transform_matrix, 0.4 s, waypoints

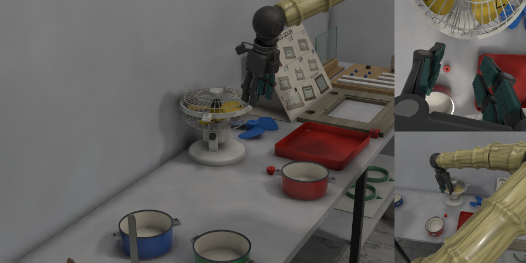R 689 -367 235, 17 -20 -97, -49 -87 9, 54. Camera 294 1286 822, 31 -87 -38, -95 -32 -2
matrix: 0.854 -0.493 0.169 0.689 -0.460 -0.865 -0.199 -0.367 0.244 0.092 -0.965 0.235; gripper: 0.054

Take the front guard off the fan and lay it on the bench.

matrix: 0.639 -0.712 0.291 0.793 -0.622 -0.701 -0.351 -0.416 0.454 0.043 -0.890 0.312
